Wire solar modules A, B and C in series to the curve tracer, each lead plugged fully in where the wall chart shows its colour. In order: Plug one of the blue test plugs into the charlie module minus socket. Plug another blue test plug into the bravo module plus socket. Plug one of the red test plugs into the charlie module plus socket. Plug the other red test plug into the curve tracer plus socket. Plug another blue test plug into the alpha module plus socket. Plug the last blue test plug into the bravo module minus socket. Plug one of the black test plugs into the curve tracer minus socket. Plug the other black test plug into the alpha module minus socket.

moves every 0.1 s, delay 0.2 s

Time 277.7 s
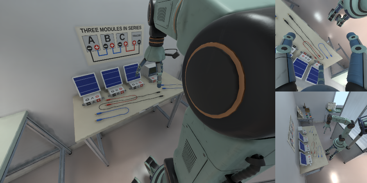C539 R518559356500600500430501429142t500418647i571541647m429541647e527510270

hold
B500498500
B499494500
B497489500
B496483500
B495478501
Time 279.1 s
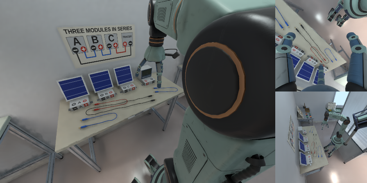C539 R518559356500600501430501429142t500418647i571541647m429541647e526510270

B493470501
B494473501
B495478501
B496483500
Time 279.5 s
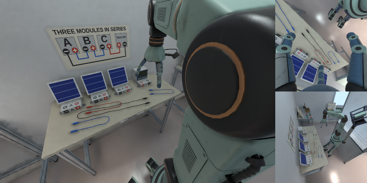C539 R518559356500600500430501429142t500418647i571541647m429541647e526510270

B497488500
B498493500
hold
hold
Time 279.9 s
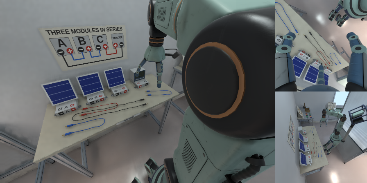C539 R518559356500600500430501429142t500418647i571541647m429541647e526510270

hold
hold
hold
R501503503499504501500t500511500i491495500m509495500
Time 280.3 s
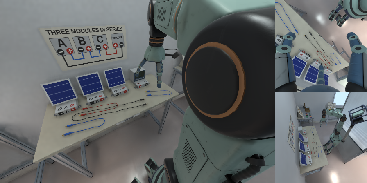C539 R518559356500600501430501429142t500418647i571541647m429541647e527510270

R502506505498510501500t500512500i490494500m510494500
R503508507498516502500t500511500i491495500m509495500
R503510508497520503500t500507499i491495499m509495499
R504512510496525504500t500506500i491495500m509495500
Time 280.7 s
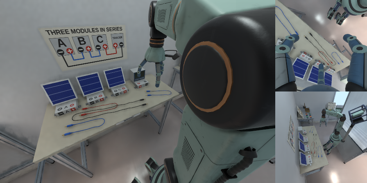C539 R519561358498600499421498439124t500430647i561535647m439535647e526510273

R505513512496527504500t500505500i491495500m509495500
R506515514495529503500t500506500i490494500m510494500
R506516514494529503500t500507500i490494500m510494500
R506516515494529503500t500508500i490494500m510494500
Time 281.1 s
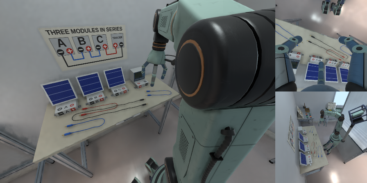C539 R521567363491599494403490476103t500437647i550529647m450529647e526511280

R506517515493529503500t500508500i490494500m510494500
R507517515493528503500t500508500i490494500m510494500
R507518516493528503500t500508500i489494500m510494500
R507518516492528503500t500508500i489494500m511494500
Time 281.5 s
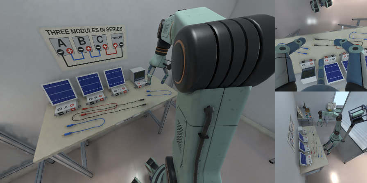C539 R523575369483598489403485521078t500447647i538522647m462522647e527513289

R507518516491528502500t500511500i489494500m511494500
R507519517491528502500t500512500i489494500m511494500
R506519517491528502500t500512500i495497500m505497500
R507520517491528502500t500513500i495497500m505497500
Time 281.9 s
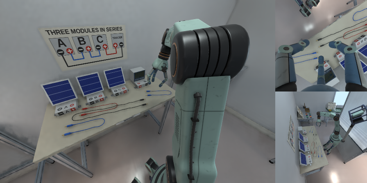C539 R526582376474595486422487561050t500460647i525515647m474515647e530516299

R508520517490528502500t500513500m504498500
R507520517490527502500t500503499i493496498m507496498
R507520517489527502500t500512495i482489491m518489491
R507520517489527502500t500505499i494497498m506497498
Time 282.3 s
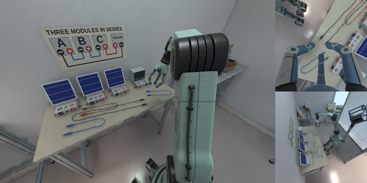C539 R529591384464592485455497589032t500474647i520512647m480512647e534521309

R508520517489528502500t500512497i490494495m510494495
R508521517488527502500t500498503i510506505m490506505
R507521517487527502500t500496502
R507521518487527502500m490506504
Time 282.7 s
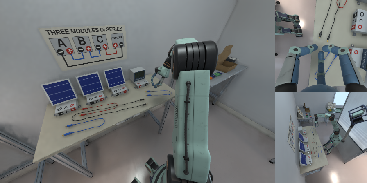C539 R532600391455588485494514599011t500483644i510506643m490506643e538527319

R507520517487526502500
R507520516487526502500
R506521516486526502500
R506520516486526503500
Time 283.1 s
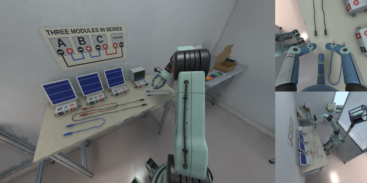C539 R535609399447584487532534588029t500477646i520511647m480511647e543534327

R506520516485526503500
R506520515484525503500
R505520515484525503500
R504520514484525503500
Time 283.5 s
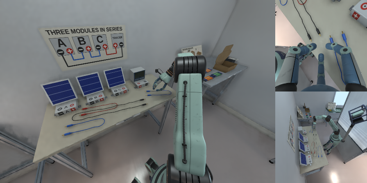C539 R537617406439579490559554560030t500477646i520512647m480512647e548541334

R503519512484524503500
R502517510485521503500
R501515508487517503500
R499515506491511502500
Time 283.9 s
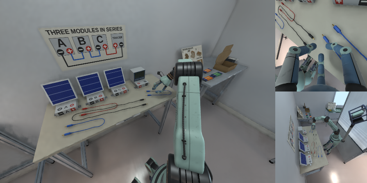C539 R538626412433574494571567521030t500477646i520512647m480512647e551548339

R497515504494506502500
R497510502
hold
hold
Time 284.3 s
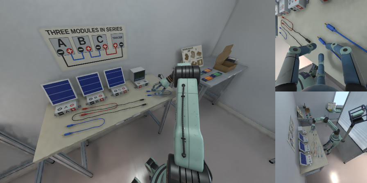C539 R537631413430571494571570506030t500477646i520512647m480512647e553553342

hold
R495504500
R490508499
R486511499
R484513499
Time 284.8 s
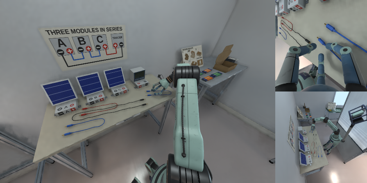C539 R536632413430571494571570506030t500477646i520512647m480512647e552553342

R485513498
R488511498
R491509499
R494507500i498499499m501499500
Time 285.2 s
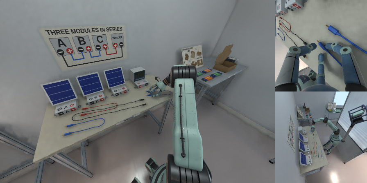C539 R529638413430571494571570506030t500477646i520512647m480512647e549554343

R497504500t500504498i493496497m506497497
R499504500t500510496i487493494m513494494
R500505500t500519491i478488487m522489487
R500504501t500519491i478488485m522488486
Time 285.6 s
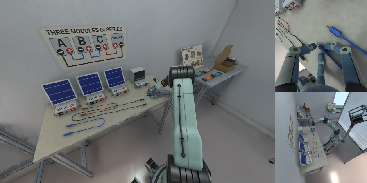C539 R527640413430571494571570507022t500479645i516508645m483509645e548554344

R500502500t500517490i475488481m525488482
R500501500t500513492i473489479m527489480
Rt500513491
hold
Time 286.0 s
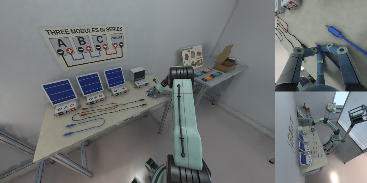C539 R527641413430571494571570507003t500493640i511501642m489502642e548555344

Rm526489479
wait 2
R499495500501500499500
R498488499502500499500
R495478496506497499500
R490472492511494498500
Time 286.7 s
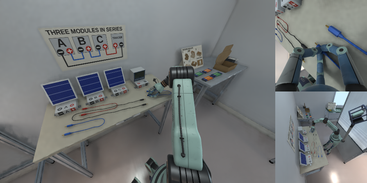C539 R527640413430572495571570507002t500494639i511501642m490502642e547552343

R483473487516490497500
R478478482520486496500
R476482480522484495500
R475486480522483494500
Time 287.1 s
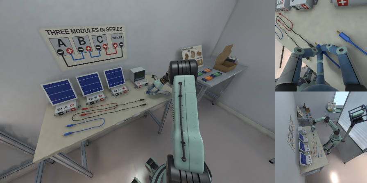C539 R521629408433574502571564529002t500494639i511501642m490502642e541539333

R475489481521482494500
R474491482520481493500
R474491483520481493500
R474492484519481493500
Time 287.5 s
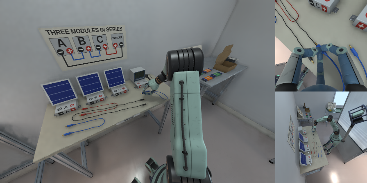C539 R511623400438578510564542565002t500494639i511501642m489502642e533528320

R474493486519481493500
R474493488519480493500
R474494490519480493500
R474495492519481493500
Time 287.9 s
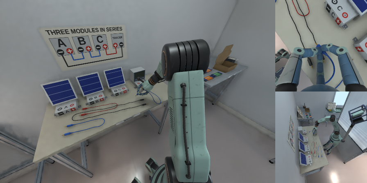C539 R499620394443580517544512589002t500494639i511501642m489502642e527522310

R474495495519481493500
R473495497518480493500
R472495500519480492500
R472496504519481492500
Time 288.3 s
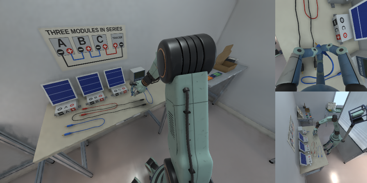C539 R488618391446581524515482597002t500494639i511501642m489502642e523519304

R471497508519481492500
R470498512519481492500
R469499516519481492500
R468500521520482492500
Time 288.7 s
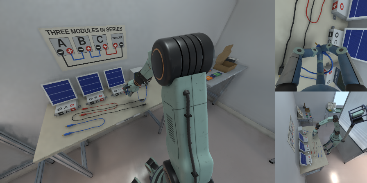C539 R475616394448580531483455587002t500494639i511501642m489502642e520519303

R465501528521483492500t500514492i471488477m528488478
R464503534520484492500
R468507535517487494500t500514492
R474509531512491496500t500514491i470488476m529487477
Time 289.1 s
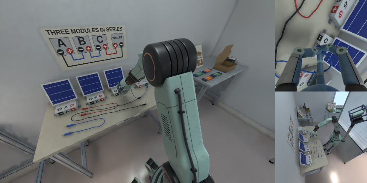C539 R460617404448576540455436562002t500494639i510501642m490502642e514525310

R482509522507495498500
R489509514t500515490i469487474m530487475
R495506508
hold
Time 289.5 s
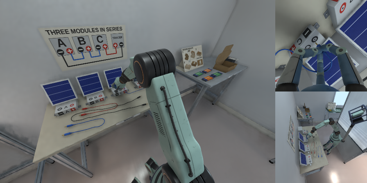C539 R450620416448572545444431546001t500495639i510501643m490502643e509532318

hold
hold
R500503498501500503500
R500506497502501506500
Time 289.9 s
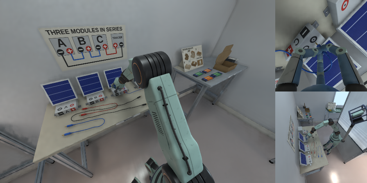C539 R449621417447572545444431546001t500495639i510501643m490502643e509533319

R501507498502501505500
R502506499501501503500
R501505500
R500504502
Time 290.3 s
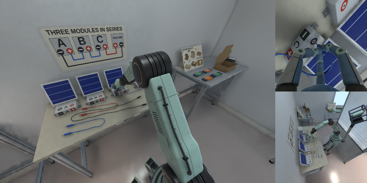C539 R449624417444568547449426545001t500495639i510501643m490502643e509533319

hold
R500502501
R500502500
R500502499
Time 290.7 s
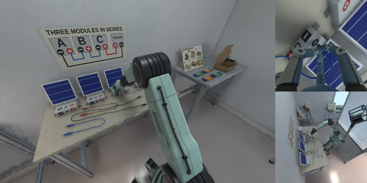C539 R449625417443567547450426545001t500495639i510501643m490502643e509534320

R500502499
hold
hold
R500503501499500499500
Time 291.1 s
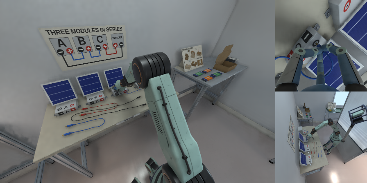C539 R449626417443567548450426545001t500496639i510501643m490502643e509534320

R500507502498500499500
R500509502498500499500
R500511501
R500510499
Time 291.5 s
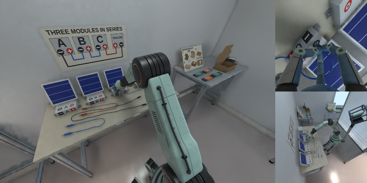C539 R449627417444568546449427546001t500496639i510502643m490503643e509535321

R500511498
R500512500
R500512501m530485474
R501509501t500512492
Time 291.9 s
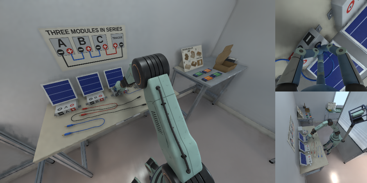C539 R449629417444568547449427546000t500498638i510503644m490504643e508535322

R501508500
Rm530484474
hold
Rm530484474
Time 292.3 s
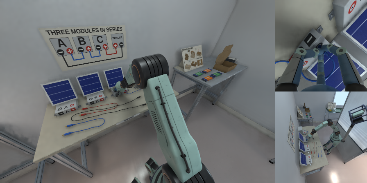C539 R449630417443568547449427546000t500499638i510504644m490505644e508536322

R500505500t500504497i477489482m522488483
R500502500t500490505i494499496m505498497
R500500500t500479508i508507502m492506502
R501499500t500480508i510509503m489508503
R501498500i511510504m488509504
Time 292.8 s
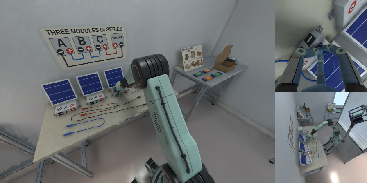C539 R449629417444569546449427546006t500490642i511504644m489504643e508535322

R501498500t500492502i507506502m494505502
R502497499t500492502i502501500m499501500
R503494497t500492502i499499500
R505491495m501499500
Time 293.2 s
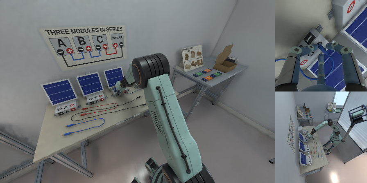C539 R450628417444569546449428546030t500479646i521513647m479512647e509534321

R509487493
R515483490501499498500t500502500
R520480488503498495500
R524484490505494490500
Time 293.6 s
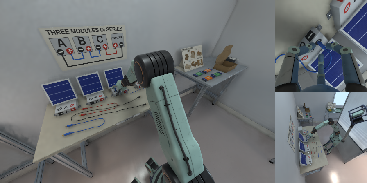C539 R454622413445569546448428546032t500474647i520512647m480512647e512530316

R527489494506489484500t500501500
R527494498507486480500
R527497500508485478500
R528500502507484477500
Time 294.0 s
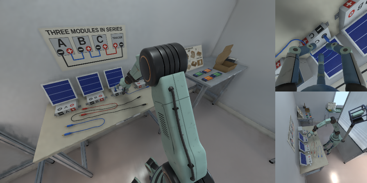C539 R466617410453576546428437530030t500476647i520512647m480512647e515525310

R527502504506485477500
R526504505506485476500
R525505505506485476500
R525506505506485476500
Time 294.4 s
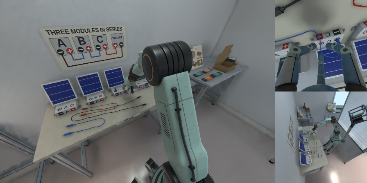C539 R478618412471584545407465505030t500477647i520512647m480512647e516524310

R525506505505486476500
R525506505505486475500
R525506505504485475500
R524506504503485476500
